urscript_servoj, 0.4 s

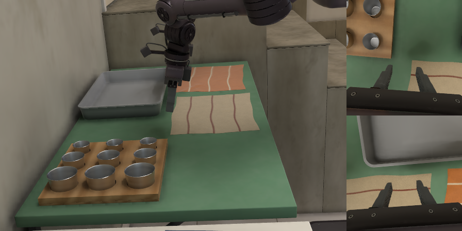R joints 72 31 -87 79 -72 -22 135, 563 -141 106, 19 1 -98, 0 -100 -1, 52. L joints 66 30 -77 78 -76 -28 131, 564 139 108, 20 0 -98, 0 -100 0, 50. Torso joints 836. Base. Camera 452 1395 556, 8 -93 -36, -100 -5 -8
servoj([1.2568, 0.5349, -1.5195, 1.3845, -1.2605, -0.3841, 2.3502]) # right
rq_move(135) # right
servoj([1.1479, 0.5301, -1.3466, 1.3682, -1.3285, -0.4958, 2.2830]) # left
rq_move(139) # left
set_torso([0.836])
set_base([0.000, 0.000, 0.0000])

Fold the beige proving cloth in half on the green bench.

servoj([1.2585, 0.5212, -1.5214, 1.3694, -1.2622, -0.3831, 2.3494]) # right
servoj([1.1469, 0.5326, -1.3465, 1.3593, -1.3216, -0.4899, 2.2705]) # left
set_base([-0.031, -0.060, 0.0016])
